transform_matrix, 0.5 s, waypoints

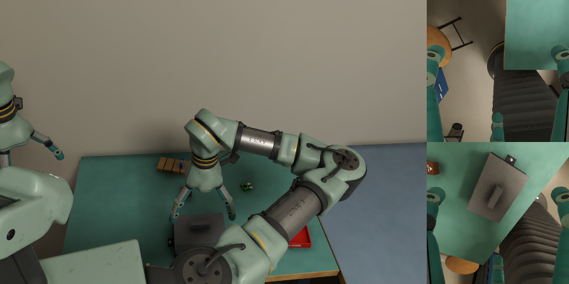R 351 -315 172, 0 1 -100, -98 20 0, 142, tips 0 -82 147, 71 41 146, -71 41 146. L 447 73 295, 0 0 -100, 34 -94 0, 142, tips 0 82 147, 71 -41 147, -71 -41 147. Camera -220 -122 903, 71 -26 -66, -30 -95 6
right matrix: -0.202 -0.979 -0.002 0.351 -0.979 0.202 0.005 -0.315 -0.005 0.003 -1.000 0.172; gripper: 0.142; thumb: 0.000 -0.082 0.147; index: 0.071 0.041 0.146; middle: -0.071 0.041 0.146
left matrix: 0.940 0.342 0.000 0.447 0.342 -0.940 -0.002 0.073 0.000 0.002 -1.000 0.295; gripper: 0.142; thumb: 0.000 0.082 0.147; index: 0.071 -0.041 0.147; middle: -0.071 -0.041 0.147

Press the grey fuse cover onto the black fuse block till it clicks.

done
